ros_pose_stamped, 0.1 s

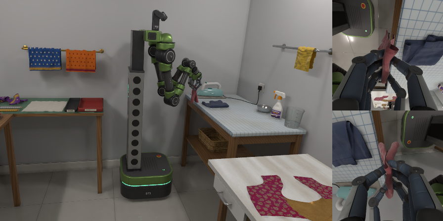R 414 -29 1007, 5 17 -98, -100 0 -5, 0, tips 0 -7 144, 12 9 145, -12 9 145. L 415 34 1006, 5 -17 -98, 100 3 5, 0, tips 0 7 144, 12 -8 146, -12 -8 147. Base. Camera -312 -2168 1478, 21 93 -30, 98 -20 6
right_pose: {position: {x: 0.4145, y: -0.0292, z: 1.0072}, orientation: {x: -0.707, y: 0.701, z: 0.041, w: 0.078}}
right_gripper: {position: 0.0000}
right_thumb: {thumb_x: 0.0000, thumb_y: -0.0075, thumb_z: 0.1440}
right_index: {index_x: 0.0115, index_y: 0.0085, index_z: 0.1455}
right_middle: {middle_x: -0.0115, middle_y: 0.0092, middle_z: 0.1454}
left_pose: {position: {x: 0.4145, y: 0.0342, z: 1.0061}, orientation: {x: 0.695, y: 0.713, z: -0.044, w: 0.079}}
left_gripper: {position: 0.0000}
left_thumb: {thumb_x: 0.0000, thumb_y: 0.0070, thumb_z: 0.1445}
left_index: {index_x: 0.0115, index_y: -0.0084, index_z: 0.1460}
left_middle: {middle_x: -0.0115, middle_y: -0.0083, middle_z: 0.1465}
base: {forward: 0.0000, left: 0.0000, turn_left: 0.000}

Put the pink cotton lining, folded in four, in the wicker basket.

right_pose: {position: {x: 0.4150, y: -0.0301, z: 1.0072}, orientation: {x: -0.707, y: 0.701, z: 0.042, w: 0.079}}
right_thumb: {thumb_x: 0.0000, thumb_y: -0.0071, thumb_z: 0.1437}
right_index: {index_x: 0.0115, index_y: 0.0078, index_z: 0.1450}
right_middle: {middle_x: -0.0115, middle_y: 0.0078, middle_z: 0.1448}
left_pose: {position: {x: 0.4152, y: 0.0336, z: 1.0060}, orientation: {x: 0.695, y: 0.713, z: -0.043, w: 0.078}}
left_thumb: {thumb_x: 0.0000, thumb_y: 0.0037, thumb_z: 0.1431}
left_index: {index_x: 0.0115, index_y: -0.0055, index_z: 0.1449}
left_middle: {middle_x: -0.0115, middle_y: -0.0046, middle_z: 0.1452}
base: {forward: -0.0236, left: 0.0095, turn_left: 0.071}
